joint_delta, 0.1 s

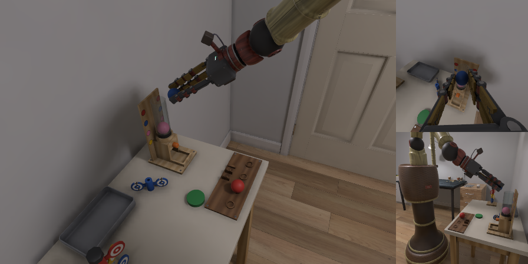R joints 7 27 65 43 88 41 51, 840 79 269, 59 58 -56, 74 -66 10, 33. Torso joints 373. Camera 287 390 667, 63 -42 -66, -60 -80 -7

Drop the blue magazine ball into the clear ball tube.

R474533466478506482531497
